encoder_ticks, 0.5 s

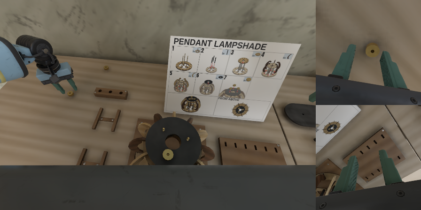R joints 126 84 -85 122 99 -102 72, 374 -417 249, 0 1 -100, -55 -83 -1, 36. L joints 109 49 -101 70 -88 74 44, 581 404 43, -2 1 -100, -38 93 1, 42. Torso joints 418. Base. Head 0 57. Camera 178 0 531, 54 0 -84, 0 -100 0
3483,3009,1083,3433,3179,883,2866,36,3290,2604,895,2847,1042,2895,2545,42,418,0,0,2048,2048,2697

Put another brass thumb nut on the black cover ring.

3483,3009,1082,3433,3179,883,2866,36,3286,2613,897,2841,1042,2887,2534,42,418,0,0,2048,2047,2697
